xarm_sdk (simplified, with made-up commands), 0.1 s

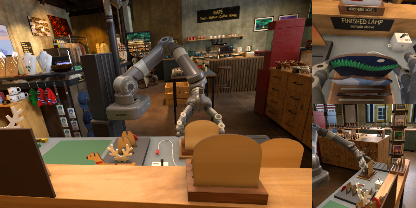R 507 -271 116, 8 -78 -63, -99 -10 0, 133, tips 0 -80 177, 30 95 176, 0 76 179, -30 95 176. Base. Camera 504 -911 454, -26 91 -32, 97 25 -8
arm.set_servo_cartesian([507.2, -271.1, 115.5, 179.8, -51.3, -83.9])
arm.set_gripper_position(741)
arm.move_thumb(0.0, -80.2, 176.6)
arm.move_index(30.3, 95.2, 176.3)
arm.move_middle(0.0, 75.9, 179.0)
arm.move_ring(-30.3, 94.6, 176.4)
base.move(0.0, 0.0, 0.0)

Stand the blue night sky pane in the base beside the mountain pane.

arm.set_servo_cartesian([507.5, -270.9, 115.6, 179.9, -51.3, -83.9])
arm.set_gripper_position(666)
arm.move_thumb(0.0, -76.2, 177.6)
arm.move_index(30.3, 94.8, 176.5)
arm.move_middle(0.0, 69.4, 180.0)
arm.move_ring(-30.3, 95.0, 176.2)
